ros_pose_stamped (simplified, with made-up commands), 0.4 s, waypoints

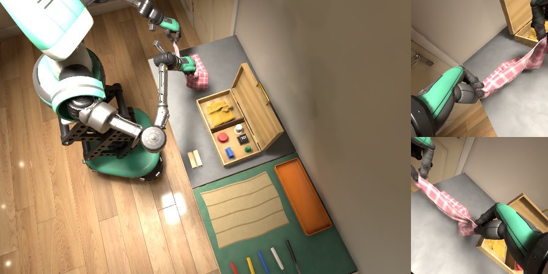R 492 -79 173, 0 6 -100, 98 19 1, 0, tips 16 45 125, 25 51 126, 7 51 127, -10 43 56, -22 42 51. L 497 128 163, -1 -10 -99, -98 17 -1, 0, tips 15 -45 124, 24 -50 126, 6 -48 126, -10 -43 56, -22 -42 50. Base. Camera 311 -826 1230, 13 35 -93, 94 -34 0
right_pose: {position: {x: 0.4923, y: -0.0792, z: 0.1730}, orientation: {x: -0.635, y: -0.772, z: -0.021, w: 0.018}}
right_gripper: {position: 0.0000}
right_thumb: {thumb_x: 0.0159, thumb_y: 0.0447, thumb_z: 0.1245}
right_index: {index_x: 0.0249, index_y: 0.0511, index_z: 0.1260}
right_middle: {middle_x: 0.0066, middle_y: 0.0509, middle_z: 0.1275}
right_ring: {ring_x: -0.0098, ring_y: 0.0426, ring_z: 0.0558}
right_little: {little_x: -0.0219, little_y: 0.0419, little_z: 0.0511}
left_pose: {position: {x: 0.4969, y: 0.1276, z: 0.1629}, orientation: {x: 0.641, y: -0.765, z: 0.038, w: 0.036}}
left_gripper: {position: 0.0000}
left_thumb: {thumb_x: 0.0155, thumb_y: -0.0446, thumb_z: 0.1236}
left_index: {index_x: 0.0241, index_y: -0.0498, index_z: 0.1255}
left_middle: {middle_x: 0.0063, middle_y: -0.0478, middle_z: 0.1261}
left_ring: {ring_x: -0.0100, ring_y: -0.0433, ring_z: 0.0557}
left_little: {little_x: -0.0219, little_y: -0.0417, little_z: 0.0505}
base: {forward: 0.0000, left: 0.0000, turn_left: 0.000}

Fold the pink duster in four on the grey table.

right_pose: {position: {x: 0.4460, y: -0.0801, z: 0.1207}, orientation: {x: -0.634, y: -0.773, z: -0.021, w: 0.018}}
right_thumb: {thumb_x: 0.0195, thumb_y: 0.0789, thumb_z: 0.1053}
right_index: {index_x: 0.0180, index_y: 0.0322, index_z: 0.1166}
right_middle: {middle_x: 0.0039, middle_y: 0.0316, middle_z: 0.1144}
right_ring: {ring_x: -0.0099, ring_y: 0.0428, ring_z: 0.0555}
right_little: {little_x: -0.0213, little_y: 0.0410, little_z: 0.0517}
left_pose: {position: {x: 0.4514, y: 0.1282, z: 0.1115}, orientation: {x: 0.642, y: -0.765, z: 0.036, w: 0.042}}
left_thumb: {thumb_x: 0.0200, thumb_y: -0.0764, thumb_z: 0.1054}
left_index: {index_x: 0.0182, index_y: -0.0322, index_z: 0.1173}
left_middle: {middle_x: 0.0033, middle_y: -0.0308, middle_z: 0.1143}
left_ring: {ring_x: -0.0101, ring_y: -0.0435, ring_z: 0.0556}
left_little: {little_x: -0.0214, little_y: -0.0414, little_z: 0.0506}
